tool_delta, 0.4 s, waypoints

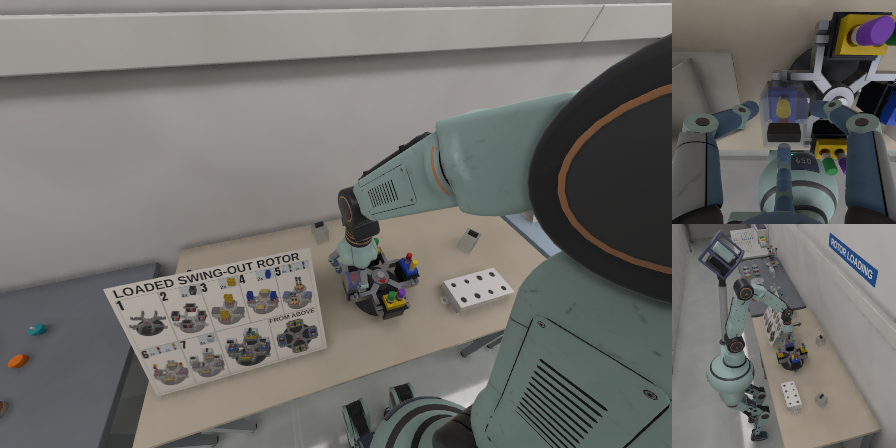R 49 529 319, 0 100 1, 97 0 -25, 65, tips 0 -41 147, 36 21 147, -34 20 147. Base. Camera 683, 0 73 69, 100 0 0

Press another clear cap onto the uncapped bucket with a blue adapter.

R500500487500499500502t500500500i500500499m500500500 B500501500
